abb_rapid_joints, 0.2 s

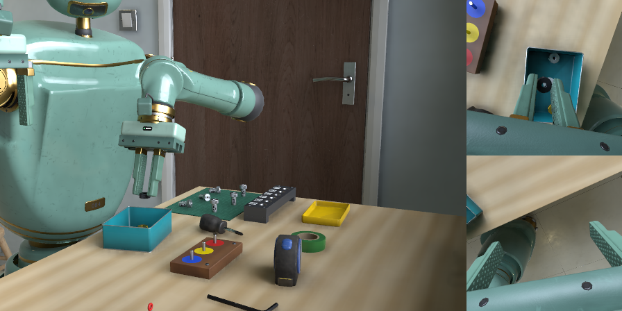R joints 22 135 -2 117 160 -89 44, 412 -394 244, 0 0 -100, 0 -100 0, 110. L joints 97 1 -78 99 105 -101 53, 459 -133 100, 11 -34 -94, -96 -28 -1, 19. Torso joints 168. Camera 1126 -809 334, -56 81 -18, 82 58 1
T_ROB_R: MoveAbsJ [22.3,135.4,-1.6,116.7,159.9,-89.5,44.2], vmax, fine, tool0;
T_ROB_R: g_MoveTo 110.0;
T_ROB_L: MoveAbsJ [96.8,1.3,-77.9,98.9,104.6,-101.2,52.7], vmax, fine, tool0;
T_ROB_L: g_MoveTo 18.7;
Set_torso [167.9];

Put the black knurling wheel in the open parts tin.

T_ROB_R: MoveAbsJ [22.3,135.5,-1.6,116.7,159.9,-89.5,44.2], vmax, fine, tool0;
T_ROB_L: MoveAbsJ [96.0,1.9,-79.5,102.5,103.7,-100.6,55.7], vmax, fine, tool0;
T_ROB_L: g_MoveTo 0.1;
